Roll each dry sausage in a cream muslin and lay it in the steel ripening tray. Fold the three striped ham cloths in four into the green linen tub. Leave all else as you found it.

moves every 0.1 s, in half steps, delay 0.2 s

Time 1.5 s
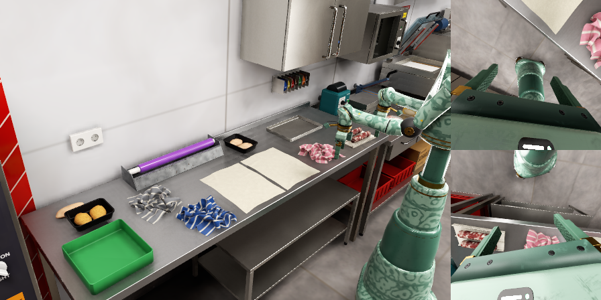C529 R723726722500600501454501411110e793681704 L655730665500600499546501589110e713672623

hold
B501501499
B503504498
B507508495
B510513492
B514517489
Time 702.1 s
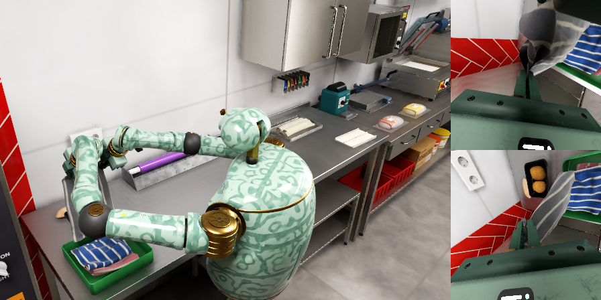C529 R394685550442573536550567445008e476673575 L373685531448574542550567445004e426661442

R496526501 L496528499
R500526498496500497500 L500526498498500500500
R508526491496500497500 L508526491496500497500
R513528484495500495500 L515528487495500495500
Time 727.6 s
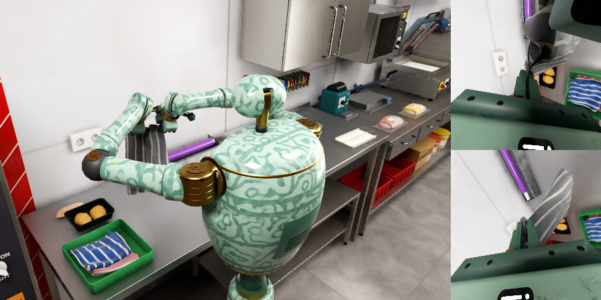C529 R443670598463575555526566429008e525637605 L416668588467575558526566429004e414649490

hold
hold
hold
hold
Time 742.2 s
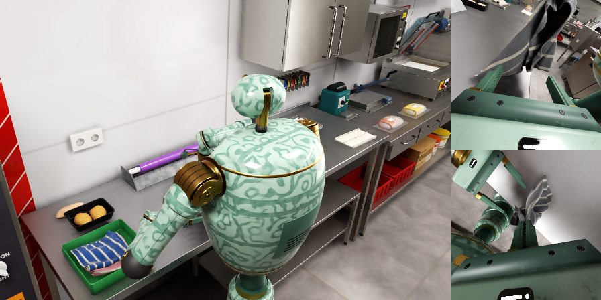C529 R489718568496600504483495598003e543671615 L482747559571532563569489428090e445712454

R496494489500522502500 L493496482500490500500
R496494489500520500500 L493498482500490500500
R494494489500520500500e487498493 L493496482500490500500
R494496489500518502500e489498494 L493498484500492500500
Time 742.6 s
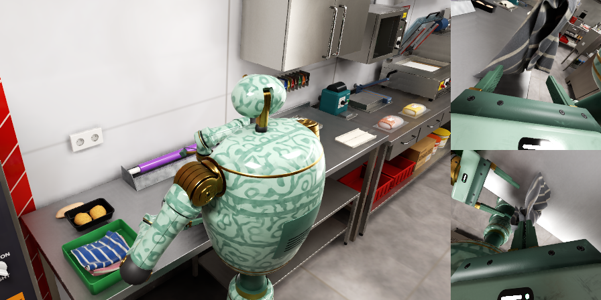C529 R488717566496600504499496600003e541669614 L480746555566532568574490433090e446711448

R496496491498518502500e493494496 L493498484500492500500
R497494493500516500500e492490498 L495496487500492500500
R497496493500514500500 L495496487500492500500
R498496491500512500500 L496498489500494500500
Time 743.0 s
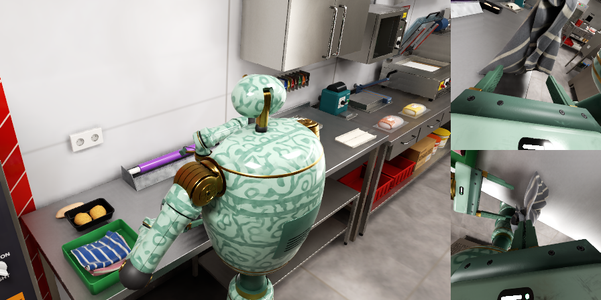C529 R487716564496600504513497599003e539667614 L478746552561532572578490438090e447709442

R497498495500508500500 L497498493
R498498498
L500500500
hold
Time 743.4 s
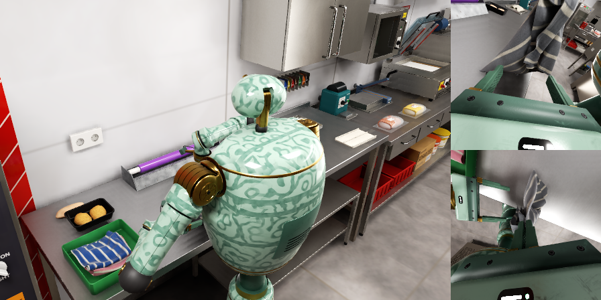C529 R486715562497600504521497598003e537666613 L477745550558532575581490442090e447708439

hold
hold
hold
hold
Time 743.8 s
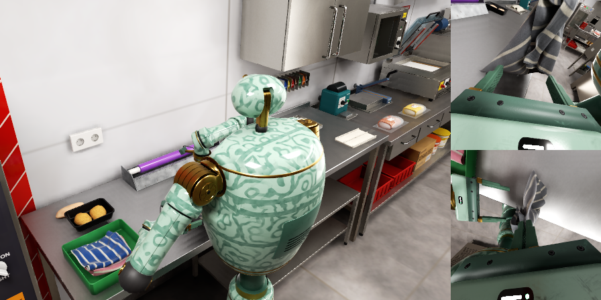C529 R486715562497600504521497598003e537666613 L477745550558532575581490442090e447708439

hold
hold
hold
hold
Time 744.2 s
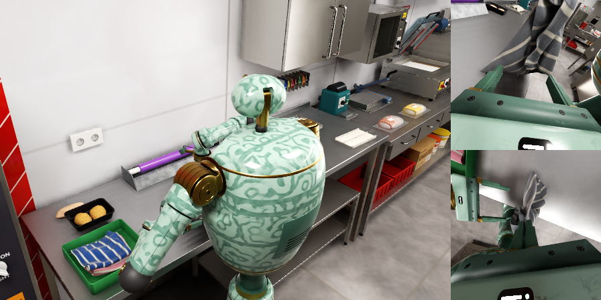C529 R486715562497600504521497598003e537666613 L477745550558532575581490442090e447708439

hold
hold
hold
hold
